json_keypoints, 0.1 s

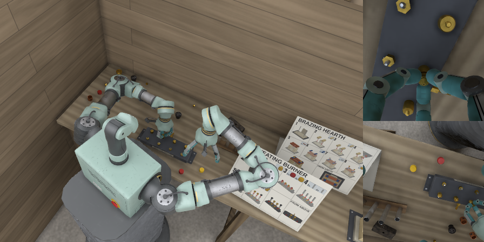R 343 -171 1159, 0 0 -100, 0 100 0, 142, tips 0 -82 147, 71 41 147, -71 41 147. L 406 98 917, -1 0 -100, 42 91 0, 8, tips 0 12 146, 10 -5 147, -10 -6 146. Base. Camera -267 -413 2232, 50 31 -81, 63 -77 10
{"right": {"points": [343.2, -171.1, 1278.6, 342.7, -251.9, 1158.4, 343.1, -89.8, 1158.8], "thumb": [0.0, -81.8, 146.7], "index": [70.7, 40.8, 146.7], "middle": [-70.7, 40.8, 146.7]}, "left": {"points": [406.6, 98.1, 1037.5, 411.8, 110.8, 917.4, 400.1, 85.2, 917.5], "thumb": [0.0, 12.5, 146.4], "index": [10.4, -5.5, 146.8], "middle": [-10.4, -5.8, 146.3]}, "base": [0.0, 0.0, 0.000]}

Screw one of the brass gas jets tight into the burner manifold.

{"right": {"points": [343.3, -171.2, 1278.5, 342.8, -252.0, 1158.4, 343.1, -89.9, 1158.7]}, "left": {"points": [406.7, 98.3, 1037.7, 414.1, 104.3, 917.7, 397.7, 92.9, 917.8], "thumb": [0.0, 0.5, 140.4], "index": [-5.5, 3.0, 136.3], "middle": [4.1, 2.7, 136.8]}, "base": [0.0, -0.1, 0.000]}
